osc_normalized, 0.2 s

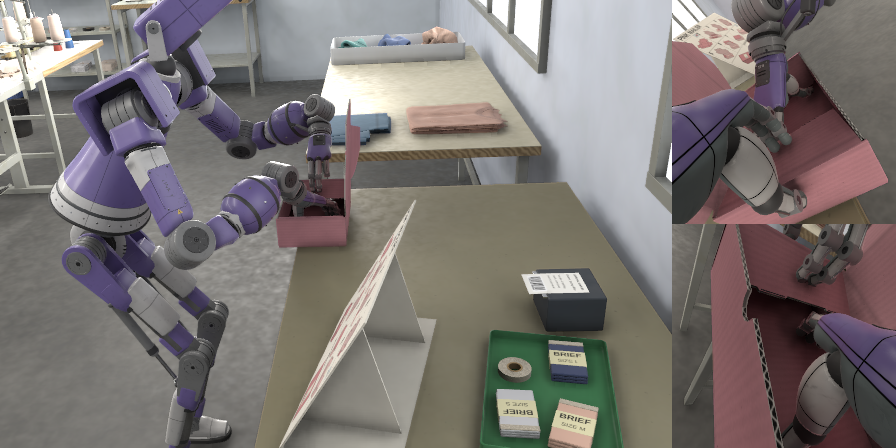R 423 -2 797, 2 2 -100, 57 82 3, 96, tips 15 -37 105, 21 130 107, 4 130 108, -13 131 104. L 433 128 874, 1 -16 -99, -6 99 -16, 53, tips 15 -13 124, 24 -81 125, 6 -81 126, -10 -40 66. Base. Camera 627 -1618 1579, -8 90 -43, 100 6 -5

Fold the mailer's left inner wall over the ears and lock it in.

[0.000, 0.000, 0.000, 0.000, 0.000, 0.000, -1.00, 0.000, 0.000, 0.000, 0.000, 0.000, 0.000, 0.000, 0.000, 0.000, 0.000, 0.000, 0.000, 0.001, -0.008, -0.030, 0.217, 0.011, 0.001, -0.10, 0.000, 0.000, 0.000, 0.000, 0.000, 0.000, 0.000, 0.000, 0.000, 0.000, 0.000, 0.000, 0.000, 0.000, 0.000]
